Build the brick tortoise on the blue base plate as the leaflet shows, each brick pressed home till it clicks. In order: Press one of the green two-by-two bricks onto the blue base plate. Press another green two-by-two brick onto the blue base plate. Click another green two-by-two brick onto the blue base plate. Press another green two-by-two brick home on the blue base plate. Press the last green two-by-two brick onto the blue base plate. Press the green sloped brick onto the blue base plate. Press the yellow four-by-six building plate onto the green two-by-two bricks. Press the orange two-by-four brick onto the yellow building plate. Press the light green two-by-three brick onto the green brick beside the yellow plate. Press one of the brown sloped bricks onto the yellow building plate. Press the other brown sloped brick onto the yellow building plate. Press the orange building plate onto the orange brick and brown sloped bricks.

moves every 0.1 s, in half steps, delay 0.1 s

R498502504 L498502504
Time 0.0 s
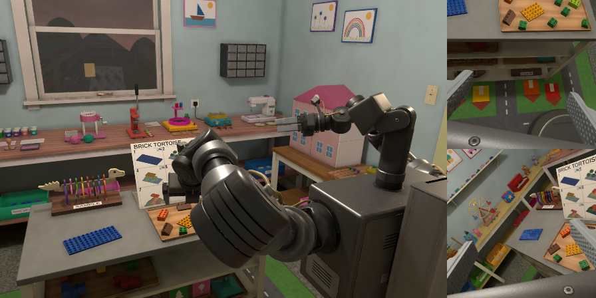C519 R545577543403516520525543587110e654593568 L474609460491575565599501513110e497559355

R498500504 L498500504
R498494504e500470496 L498492504e521502481
R498484504e502460496 L499482502e521490481
R498472504e502450496 L501472503e521480481
R500464504e500442496 L501464503e521474481
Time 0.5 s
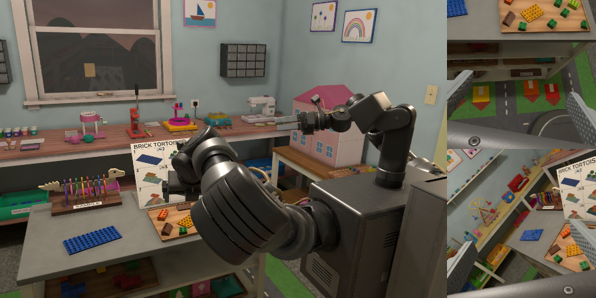C519 R545575544403516520525543587110e654591568 L474606460491575565599501513110e497557355

R499456502e500434496 L498456504e523468482
R499448502e501426494 L498446504e525464483
R498452504e501430494 L498452504e523466482
R498456504e500434496 L498456504e521468481
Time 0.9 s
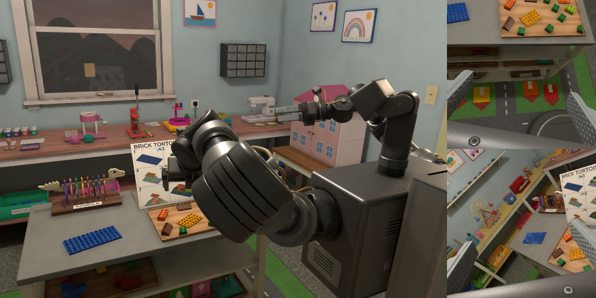C519 R545566543403516520525543587110e654583568 L474597460491575565599501513110e498549355

R498462504e500438496 L500462504e520470480
R498460504e500436496 L500458504e521468481
R498460504e502436496 L499460502e520468480
R498456504e502432496 L499456502e521466481
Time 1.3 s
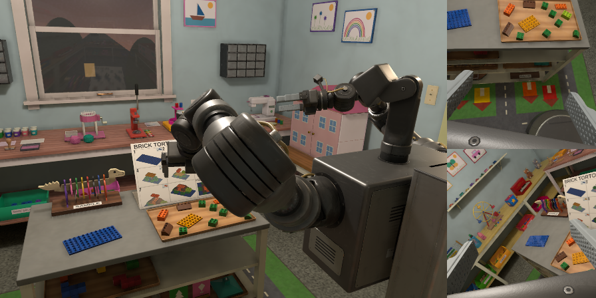C519 R545556543403516520525543587110e653573568 L474588460491575565599501513110e498540355

R498454504e502430496 L498454504e521466481
R498456504e500432496 L498456504e521466481
R498458504e500434496 L498458504e521468481
R498460504e502436496 L500458504e521468481
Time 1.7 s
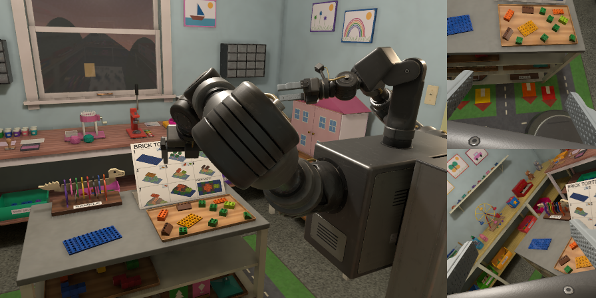C519 R545547543403516520525543587110e654564568 L474579460491575565599501513110e498530355

R498458504e502434496 L500456504e522468479
R498458505e502434496 L498456504e522468479
R498458505e500434496 L498458504e522468479
R498460504e502434496 L498460504e522468479
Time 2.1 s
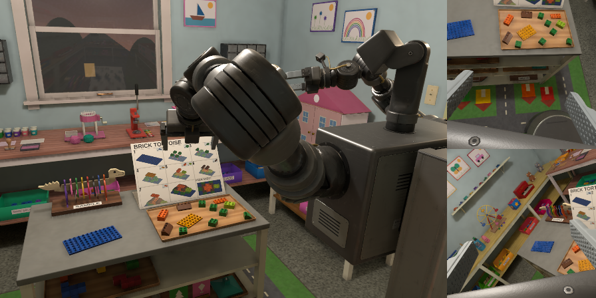C519 R545537543403516520525543587110e654553568 L474568460491575565599501513110e498519355

R498456504e500432496 L498456504e522466479
R498456504e500432496 L498456504e522466479
R498454504e500430496 L500454504e524466480
R498460504e502434496 L500458504e524470480
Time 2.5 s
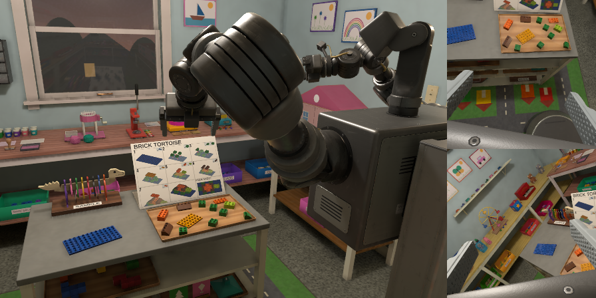C519 R545527543403516520525543587110e653544568 L474559460491575565599501513110e498509355

R498460504e502434495 L498458504e525470478
R498462504e502436496 L498460504e523472477
R498462504e502436496 L498462504e523472477
R498468504e502442496 L500470504e519474478
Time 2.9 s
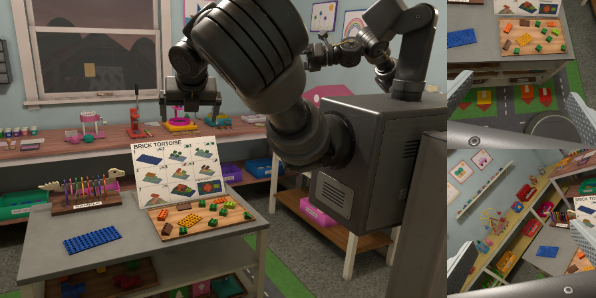C519 R545520543403516520525543587110e654537568 L474551460491575565599501513110e498503355

R498478505e501450498 L498478504e519482478
R498488505 L498488504e521494477
L498496504e525508478
hold
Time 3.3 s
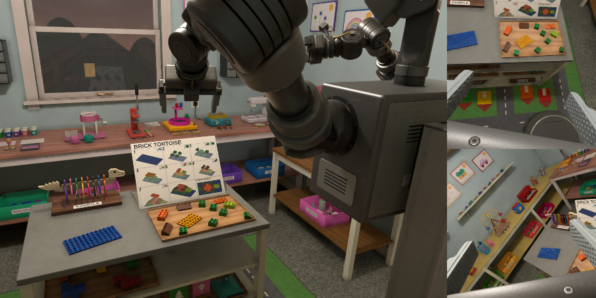C519 R545515543403516520525543587110e654531568 L474546460491575565599501513110e497497355

hold
hold
hold
B503500503
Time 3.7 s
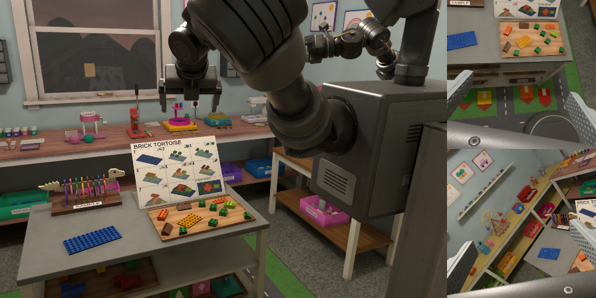C519 R545514543403516520525543587110e654531568 L474546460491575565599501513110e497497355

R498502504 B513500513
B527501528
L493504510e562478488 B541502543
R486510518 Le566476490 B551502553
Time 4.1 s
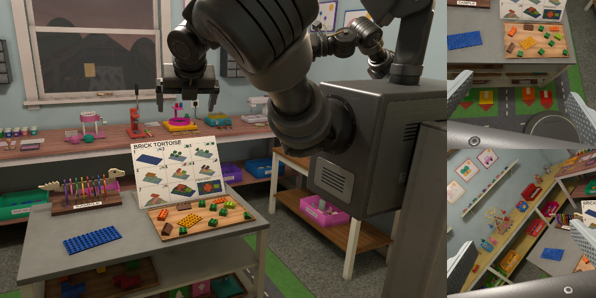C519 R534514547402516513519543589110e640531581 L470546458486575565598501520110e501495357

B559503559
B560503561
B556503557
B549502550
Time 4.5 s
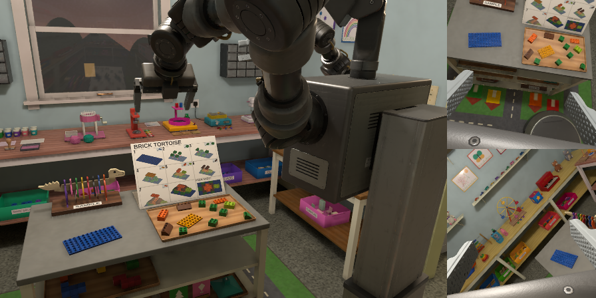C519 R501515559401517496503544590110e602530607 L453546460476576560593501537110e509493363

B538501538
B523501524
R519492487 B508500509
L508500497e465534480 B500500493
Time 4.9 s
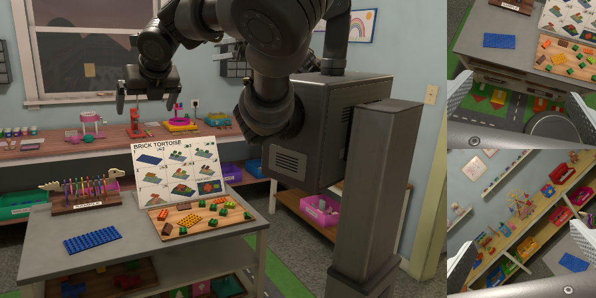C519 R488515559402516488496543590110e585529616 L448546456471575559590501544110e512494365

L503502503 B499500479
B500500466
R495506507 L495504507e526464520 B500500456
R503504508 B500500446
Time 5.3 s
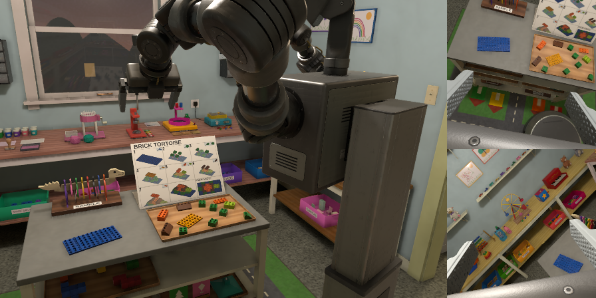C519 R496515565401516496504543590110e597529615 L447546467476575561593500536110e500497370

B500500437
B500500430
L500502500 B500500426
B500500423
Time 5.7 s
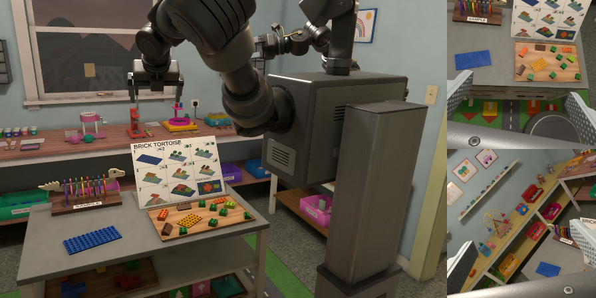C519 R515514579402516513519543588110e618529611 L449546491486575564598501520110e488494383

L497504501 B500500422
R501502503 B500500422
B500500424
B500500429
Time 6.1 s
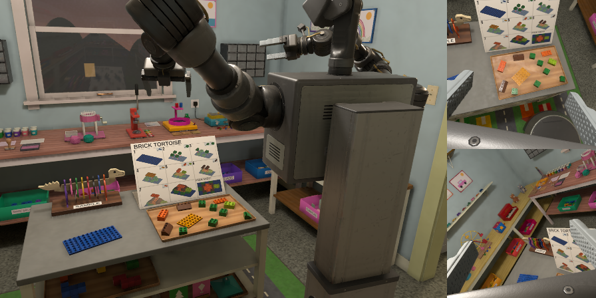C519 R540514591408516535539543581110e648529598 L456546520502575566600501497110e469494406

B500500437
B500500445
B500500454
R496502498 B500500465
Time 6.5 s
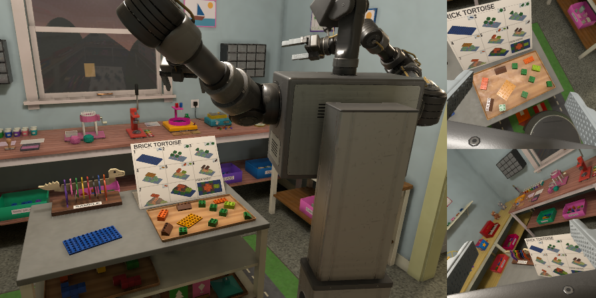C519 R564514596417516553554543572110e674529579 L468546543514575564597501477110e457494432

R498502499 L499502497 B500500476
B500500489
R496502498 L497502497e473530501
hold
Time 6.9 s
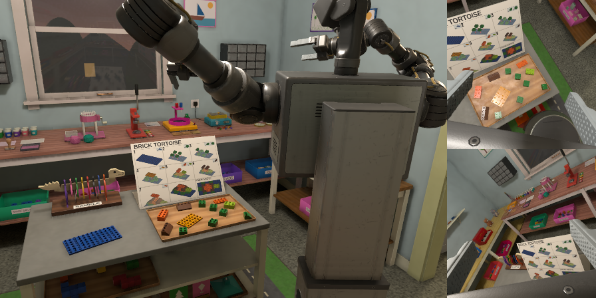C519 R570514596419516556557543570110e679529575 L472546547517576563596501473110e454496438

hold
hold
hold
R506502501
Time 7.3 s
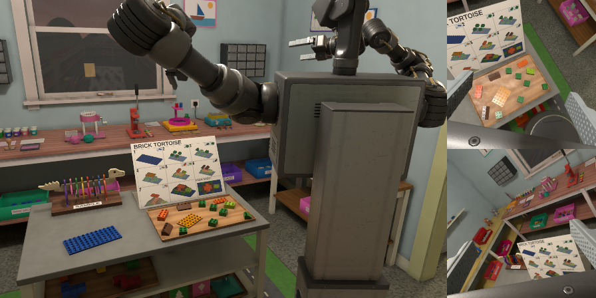C519 R569514596419516556557543570110e679529575 L471546547517575563596501473110e452499438

hold
hold
hold
hold
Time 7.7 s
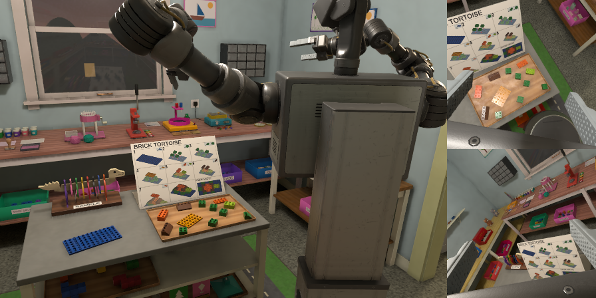C519 R569514596419516556557543570110e679529575 L471546547517575563596501473110e452498438

L499510508497502501460e480506515
L496520520495506502460e455516537
L488540538492512503460e437520569
L481562553488514503460e436508590
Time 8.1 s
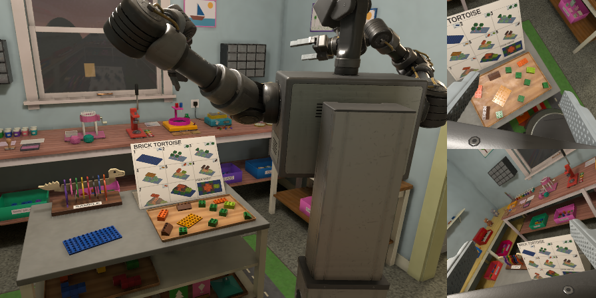C519 R570514596419516556557543570110e679529575 L471548549518577561595501470089e448500441

L482582562488514503462
L486592562488512503500
L493600556491508505500
L495604550494502504500
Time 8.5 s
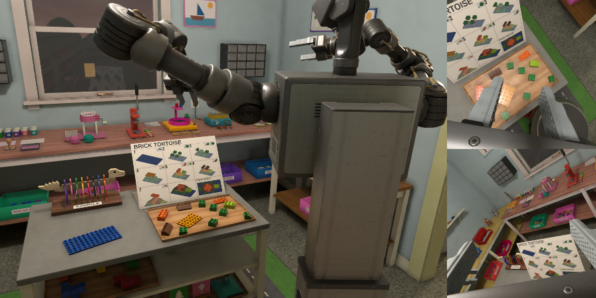C519 R569514596419516556557543570110e679529575 L467565562522582552592500461044e435503461

L499606543497498503500
L500610539497496501500
L504614535499494502500
L509614530500492500500
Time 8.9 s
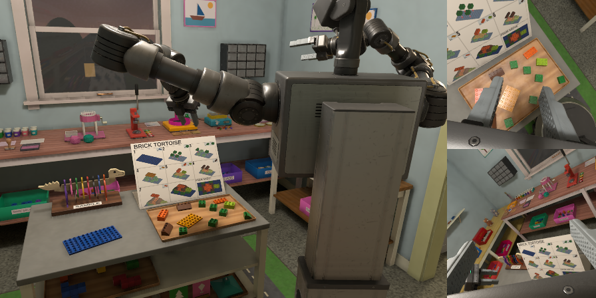C519 R569514596419516556557543570110e679529575 L467586570521584550592500462044e426513480

L515614522500492500500
L518612514500494500500
L524614506
L527612499502496501500
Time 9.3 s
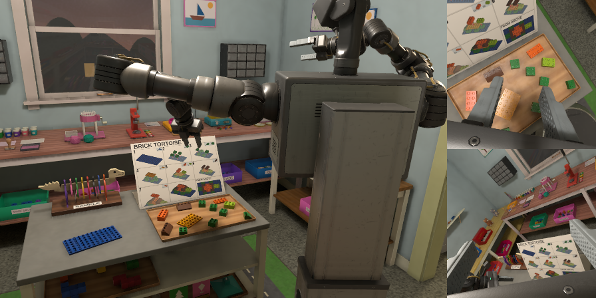C519 R569514596419516556557543570110e679529575 L470609575519584551594500466044e420531492

L533612488
L537608479500498500500
L543604471
L546602465500502500500
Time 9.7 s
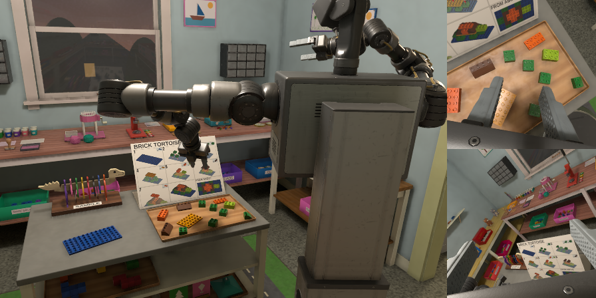C519 R569514596419516556557543570110e679529575 L478634571518584551594500467044e419553499

L545602463500504500500
L542602464
L539606465498502499500
L534606471
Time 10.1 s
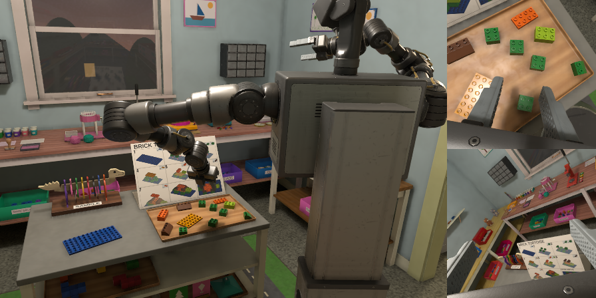C519 R569514596419516556557543570110e679529575 L486652565519584550594500465044e421566500

L526602476500502500500
L518592484
L508568491
L504544495
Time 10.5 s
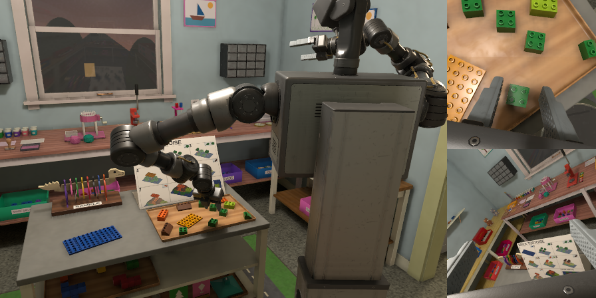C519 R569514596419516556557543570110e679529575 L491671560519584550593500464044e425583496

L503522499
hold
hold
hold
L498510499
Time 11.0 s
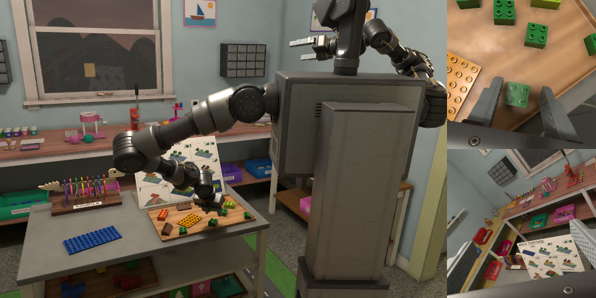C519 R569514596419516556557543570110e679529575 L491675560519584550593500464044e427588494

L498522499500502500500
L498536499
L498542499
L501538498499500502500
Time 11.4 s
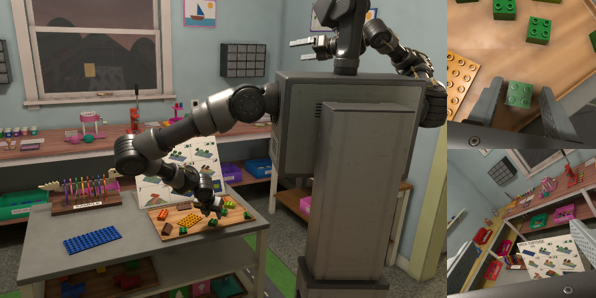C519 R569514596419516556557543570110e679529575 L491679560520584550593500463044e428590494

L501528498
L500516500
hold
hold
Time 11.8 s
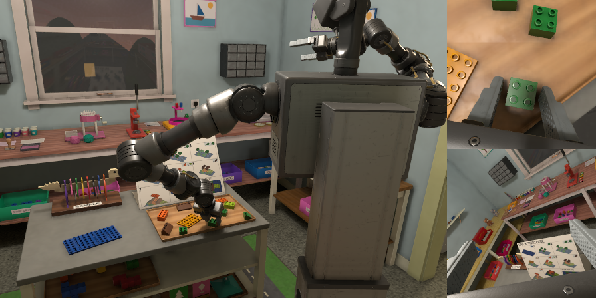C519 R569514596419516556557543570110e679529575 L491684560519585550593500463044e430594493

L500502500500500500460
L500502500500500500460
L500502500500500500460
L500502500500500500468
L500500500
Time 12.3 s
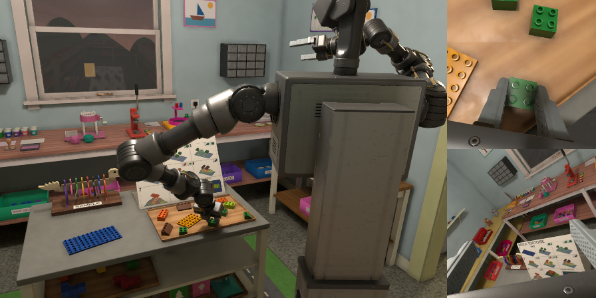C519 R569514596419516556557543570110e679529575 L491684560519585549593500463031e430594493

L500490500
L495476498
L467468490500492500500
L437468479500484500500
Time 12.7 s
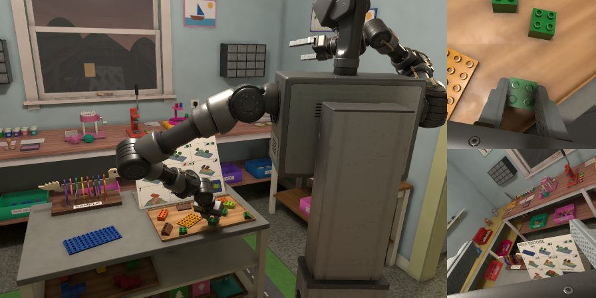C519 R569514596419516556557543570110e679529575 L491682560519585550593500463031e429592494

L408476471500476500500
L393484466500472500500
L385492463500472500500
L385496463502472501500
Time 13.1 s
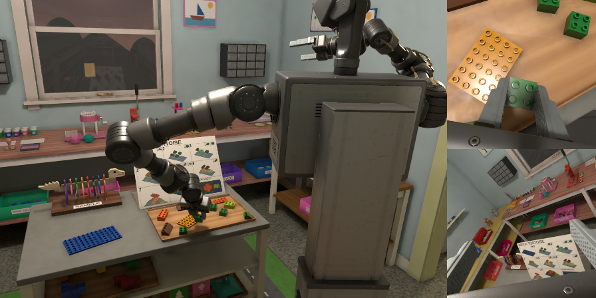C519 R569514596419516556557543570110e679529575 L474676555512585552597500478031e423577491

L385496463502470501500
L385498463500470500500
L385500463500470500500
L383502462500470500500
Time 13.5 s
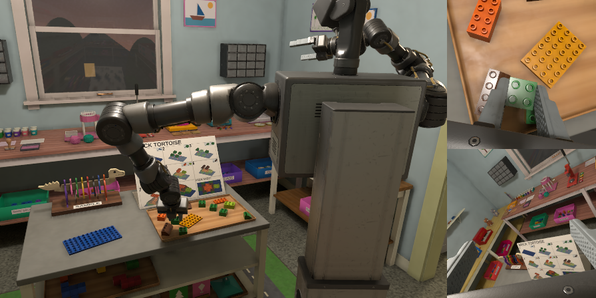C519 R569514596419516556557543570110e679529575 L451675547501585553600500498031e420564491

L385502463500470500500
L383502462499470502500
L383502462501470503500
L383504462501472503500
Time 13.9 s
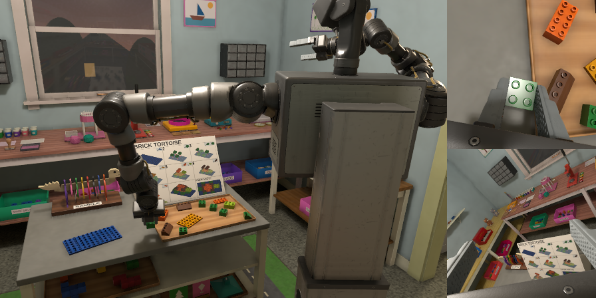C519 R569514596419516556557543570110e679529575 L427675540490585552598500519031e419556493

L384506460500470500500
L386508461500470500500
L385510463500470500500
L386512461499472502500
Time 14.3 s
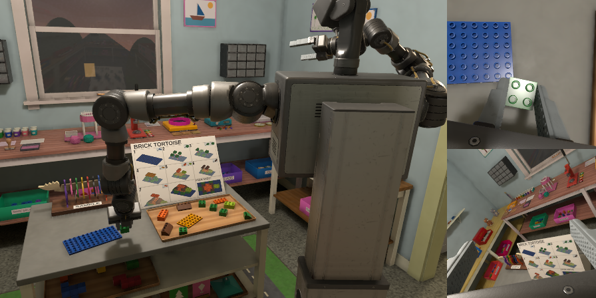C519 R569514596419516556557543570110e679529575 L404675533480584550592500538031e419555493

L395516465499472502500
L407520468499476502500
L437522479500482500500
L464522487500490500500
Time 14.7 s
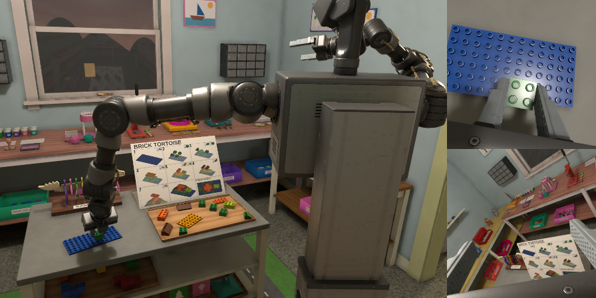C519 R569514596419516556557543570110e679529575 L382678526471585545584500555031e419560490

L485516494
hold
hold
hold
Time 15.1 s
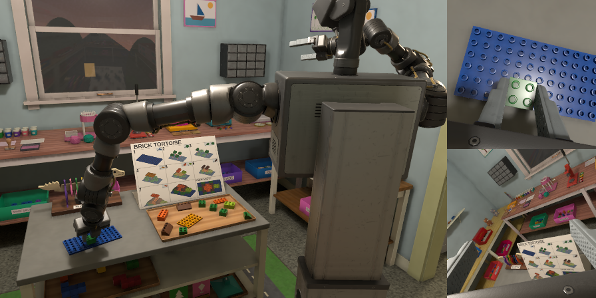C519 R569514596419516556557543570110e679529575 L378681524469585543581500559031e420564489

hold
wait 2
L501504503
hold
hold
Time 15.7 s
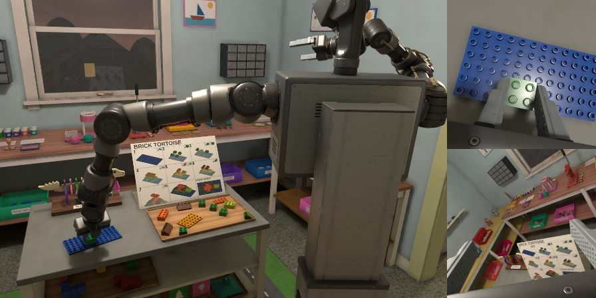C519 R569514596419516556557543570110e679529575 L378681524469585543581500558031e420564489

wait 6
L500504496
L500508496
L500510496
L498508499
L500508500
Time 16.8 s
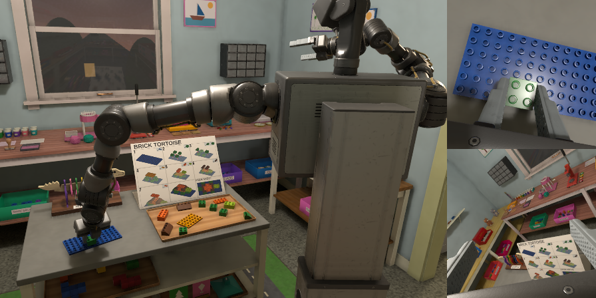C519 R569514596419516556557543570110e679529575 L378682523469585543581500558031e420565488

L502508501
L503512499
L502518496498500499500
L502526496
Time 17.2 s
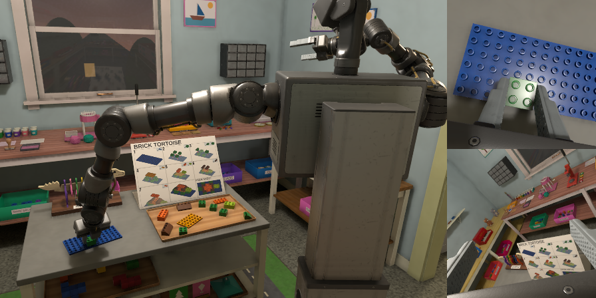C519 R570514596419516556557543570110e679529575 L378682523469584544581500558031e420566488

L502532495497498497500
L503538493495498496500
L503542493
hold
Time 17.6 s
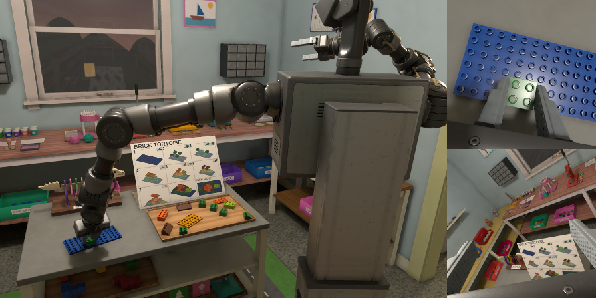C519 R571514596419516556557543570110e679529575 L378682523468584544581500559031e421567487

hold
hold
L503526497497500497500
L503510499498500499500
L502504501
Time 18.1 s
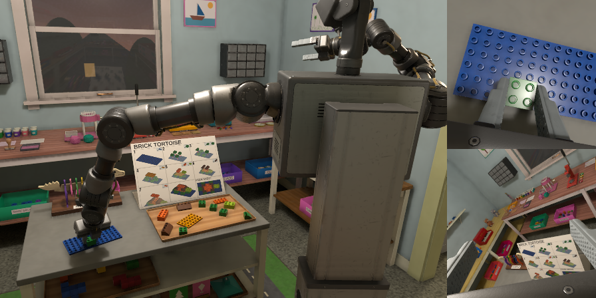C519 R571514596419516556557543570110e679529575 L378683523468584544581500559031e421567487

L502498501
hold
hold
L500500500
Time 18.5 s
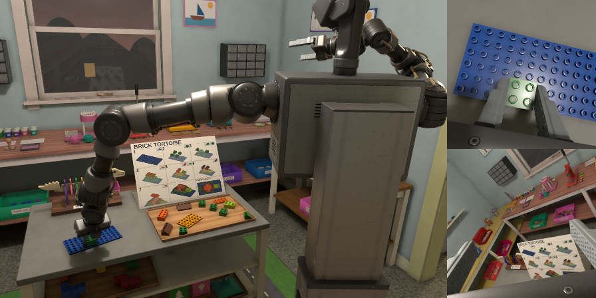C519 R569514596419516556557543570110e679529575 L378682523468585543581500559031e420565488

hold
hold
hold
hold
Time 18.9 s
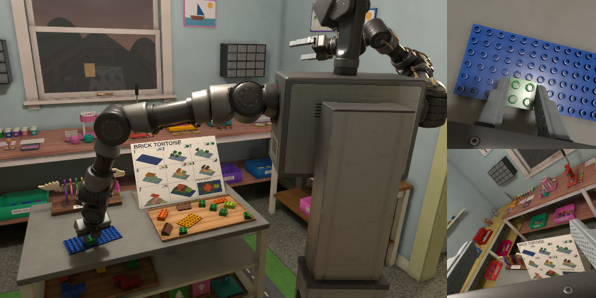C519 R569514596419516556557543570110e679529575 L378682523468585543581500559031e420565488

hold
hold
hold
hold
L500504500
